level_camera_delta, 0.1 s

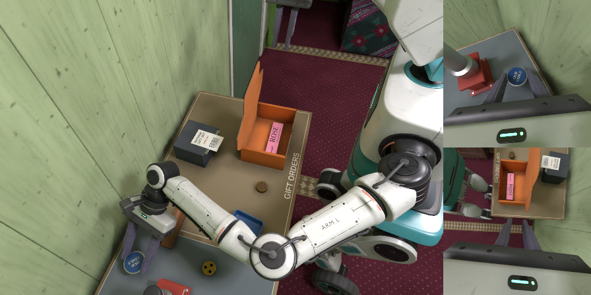R 162 596 830, -11 94 -32, -92 2 38, 28. L -259 794 220, -37 76 -54, -83 -1 56, 56. Base. Camera 842, -4 81 59, 100 4 0

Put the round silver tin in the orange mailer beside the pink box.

R500500500 L515463518501508502495 B500500500
